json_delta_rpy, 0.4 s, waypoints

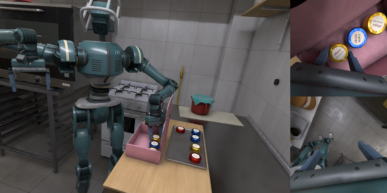R 256 -377 297, 0 0 -100, 0 -100 0, 110. L 456 172 39, 24 -2 -97, -5 -100 1, 54. Base. Camera 1094 -344 529, -80 52 -31, 52 85 10

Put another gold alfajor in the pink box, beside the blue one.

{"right": {"position": {"x": -0.1, "y": 0.0, "z": 0.0}}, "left": {"position": {"x": -0.1, "y": 0.3, "z": -2.6}, "grip": 0.63}}
